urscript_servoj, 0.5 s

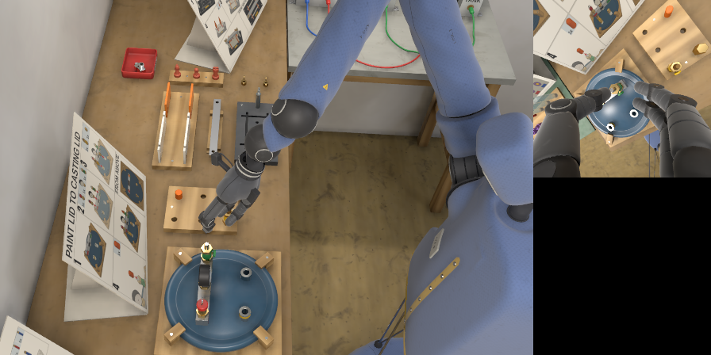R joints 149 19 -130 126 -42 17 -45, 651 -7 195, 31 13 -94, -48 -83 -27, 37, tips 0 -30 177, 15 29 178, -15 30 179. Torso joints 499. Base. Camera 467 826 1389, 6 -63 -77, -98 -19 7
servoj([2.6076, 0.3332, -2.2670, 2.1921, -0.7304, 0.2990, -0.7902])
rq_move(192)
set_thumb([0.000, -0.030, 0.177])
set_index([0.015, 0.029, 0.178])
set_middle([-0.015, 0.030, 0.179])
set_torso([0.499])
set_base([0.000, 0.000, 0.0000])

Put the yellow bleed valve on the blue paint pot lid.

servoj([2.6482, 0.3606, -2.4113, 2.1521, -0.7066, 0.4856, -1.7398])
set_thumb([0.000, -0.031, 0.177])
set_base([0.000, 0.000, -0.0005])
